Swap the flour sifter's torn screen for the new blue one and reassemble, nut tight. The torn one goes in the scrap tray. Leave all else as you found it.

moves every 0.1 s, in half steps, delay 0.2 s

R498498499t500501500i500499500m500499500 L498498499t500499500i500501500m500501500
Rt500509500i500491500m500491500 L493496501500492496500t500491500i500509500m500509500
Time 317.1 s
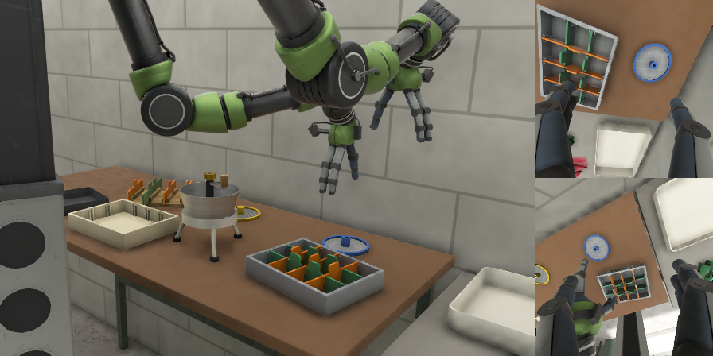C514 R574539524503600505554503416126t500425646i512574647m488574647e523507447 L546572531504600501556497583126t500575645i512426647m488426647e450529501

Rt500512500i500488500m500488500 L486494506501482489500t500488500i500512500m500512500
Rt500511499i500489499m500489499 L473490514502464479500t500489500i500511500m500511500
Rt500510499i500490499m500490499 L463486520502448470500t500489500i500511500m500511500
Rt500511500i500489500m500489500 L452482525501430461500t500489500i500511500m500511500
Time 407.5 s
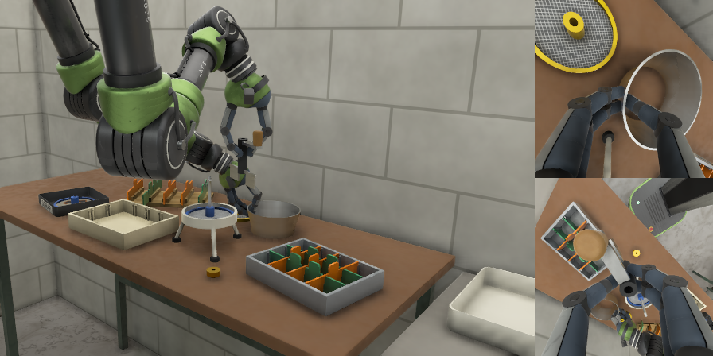C514 R490548496497600500401497484006t500490644i512513645m488512646e458531418 L491607586539590520590468470000t500506644i512494646m488493646e409526515

L500418496
L500420496
L500436496
L499454497
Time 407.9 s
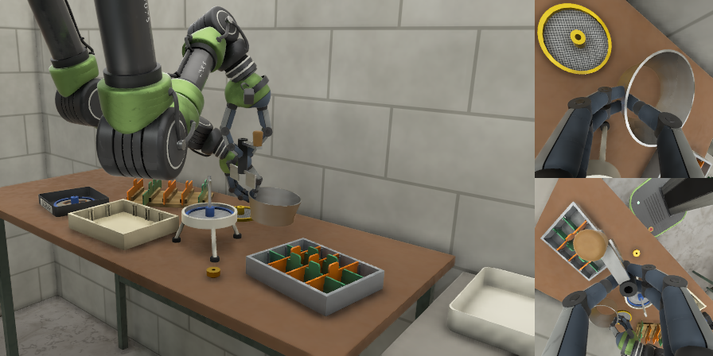C514 R490548496497600500401497484006t500490644i512513645m488512646e458531418 L491595585539590520590468470000t500507644i512494645m488493646e406528511

L499474497
hold
hold
hold
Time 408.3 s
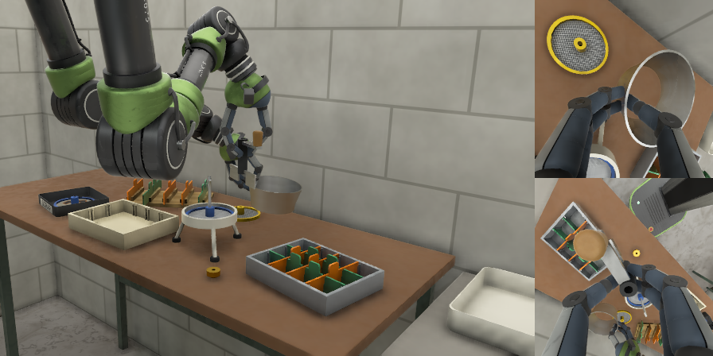C514 R490548496497600500401497484006t500490644i512513645m488512646e458531418 L491589585539590520590468470000t500507644i512494645m488493646e405528510

hold
hold
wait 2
L493482492499498497500
Ri500473485m500476488 L485466486
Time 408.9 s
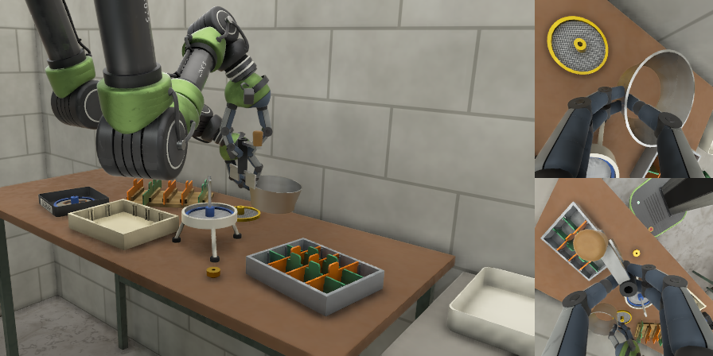C514 R490548496497600500401497484006t500490644i512513645m488512646e458531418 L491589585539590520590468470000t500507644i512494645m488493646e405528510

L470446474498500495500
L457432465498500495500
L439420452496500494500
L427412444498498495500t500470480m500526485
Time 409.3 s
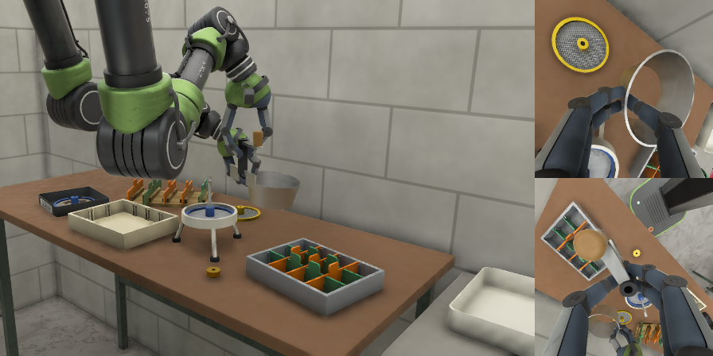C514 R490548496497600500401497484006t500490644i512513645m488512646e458531418 L488584583540590519590466471000t500507644i512494645m488493646e401530505

L420408436496500494500
L415408434496500494500
L409416431496500494500
L406432427496498494500
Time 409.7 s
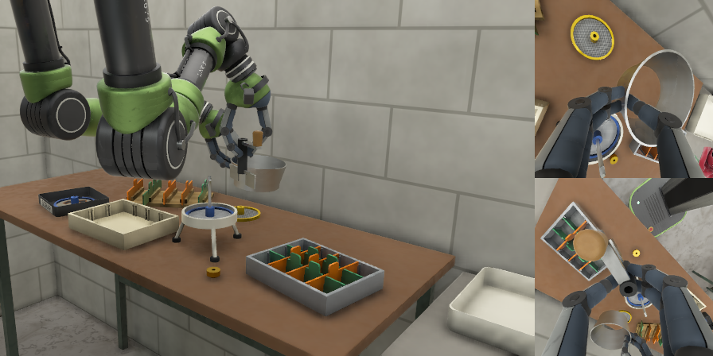C514 R490548496497600500401497484006t500490644i512513645m488512646e458531418 L476568574543589518589463472000t500507644i512494645m488494646e392533492

L401468425496498494500
L404508424496500494500
L417552437496500494500
L442580454
